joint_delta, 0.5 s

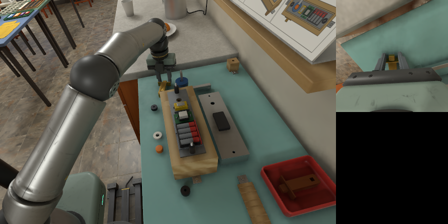R joints -34 49 37 63 -28 76 -5, 434 515 18, 0 0 -100, 96 -29 0, 33. Torso joints 409. Camera 423 -174 524, 0 70 -71, 98 -13 -13

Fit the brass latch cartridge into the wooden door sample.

R501501499503499494501467
